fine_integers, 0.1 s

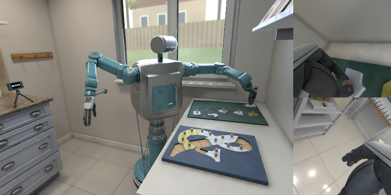R 198 -540 122, -5 0 -100, 88 -47 -5, 96, tips 15 -12 123, 21 106 124, 4 106 125. L 400 614 82, -1 1 -100, 14 -99 -1, 2, tips 15 -33 124, 16 -58 126, 6 -44 66. Base. Camera 1211 -623 527, -88 39 -28, 42 91 -4
19803,-53972,12222,-26707,-15992,653,9600,1502,-1203,12307,2122,10564,12425,404,10633,12533,39986,61359,8247,-31285,-2166,76,247,1497,-3344,12420,1579,-5752,12585,628,-4429,6598,0,0,0

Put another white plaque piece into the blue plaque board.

19812,-53972,12215,-26704,-15993,650,9600,1500,-1198,12309,2123,10560,12426,403,10630,12534,42168,58120,8447,-31355,296,68,0,1608,-4044,12251,1685,-5110,12327,626,-4498,6477,7,-17,1
